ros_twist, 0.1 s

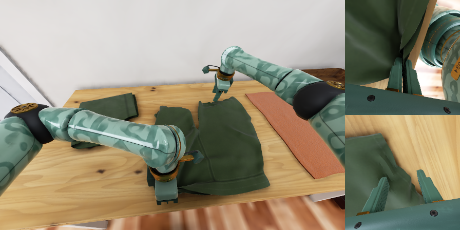R 713 -284 842, 19 1 -98, 96 -21 19, 50. L 301 -3 812, -20 -1 -98, -98 1 20, 4. Base. Head -6 46. Camera 210 -8 1235, 69 -7 -72, -10 -100 0

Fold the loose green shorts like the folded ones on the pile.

right_twist: {linear: {x: -0.050, y: 0.059, z: 0.066}, angular: {x: 0.21, y: 0.00, z: -0.54}}
right_gripper: {position: 0.055}
left_twist: {linear: {x: 0.000, y: 0.000, z: 0.000}, angular: {x: 0.00, y: 0.00, z: 0.00}}
left_gripper: {position: 0.000}
cmd_vel: {linear: {x: 0.000, y: 0.000}, angular: {z: 0.00}}
head: {pan: 0.00, tilt: 0.00}
